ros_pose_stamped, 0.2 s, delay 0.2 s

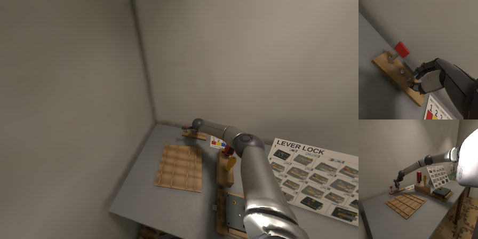R 665 -231 869, 0 0 -100, 91 -42 0, 16, tips 12 25 105, 20 54 106, 5 53 105, -8 34 55. Base. Camera 133 -16 1514, 72 -13 -68, -17 -98 0
pose: {position: {x: 0.6648, y: -0.2308, z: 0.8692}, orientation: {x: 0.844, y: 0.537, z: 0.000, w: 0.001}}
gripper: {position: 0.0159}
thumb: {thumb_x: 0.0125, thumb_y: 0.0252, thumb_z: 0.1046}
index: {index_x: 0.0198, index_y: 0.0539, index_z: 0.1056}
middle: {middle_x: 0.0048, middle_y: 0.0534, middle_z: 0.1055}
ring: {ring_x: -0.0081, ring_y: 0.0339, ring_z: 0.0552}
base: {forward: 0.0000, left: 0.0000, turn_left: 0.000}

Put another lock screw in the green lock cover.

pose: {position: {x: 0.6664, y: -0.2303, z: 0.8554}, orientation: {x: 0.844, y: 0.536, z: 0.001, w: 0.002}}
gripper: {position: 0.0156}
thumb: {thumb_x: 0.0124, thumb_y: 0.0258, thumb_z: 0.1042}
index: {index_x: 0.0197, index_y: 0.0539, index_z: 0.1056}
middle: {middle_x: 0.0049, middle_y: 0.0533, middle_z: 0.1050}
ring: {ring_x: -0.0081, ring_y: 0.0339, ring_z: 0.0553}
base: {forward: 0.0000, left: 0.0001, turn_left: 0.000}
